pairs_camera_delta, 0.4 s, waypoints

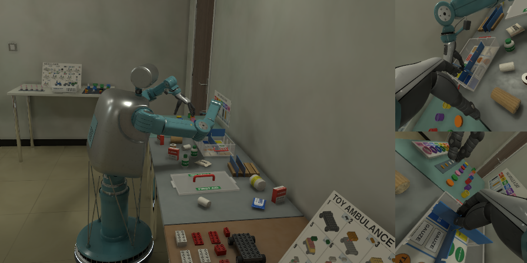R 63 -10 2049, -6 94 33, -15 -34 93, 0, tips 15 41 124, 22 54 125, 4 55 125. L -90 -114 2043, -6 95 30, -98 -12 18, 96, tips 15 12 123, 21 -106 124, 4 -106 125. Base. Camera 1482, 7 -95 -30

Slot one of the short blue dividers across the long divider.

R: position x=-1 y=+6 z=+2 rotation rx=+0.0 ry=+0.0 rz=-0.1 thumb thumb_x=+1 thumb_y=+9 thumb_z=-3 index index_x=-1 index_y=-6 index_z=-2 middle middle_x=+0 middle_y=-2 middle_z=-1 | L: position x=+0 y=+0 z=+0
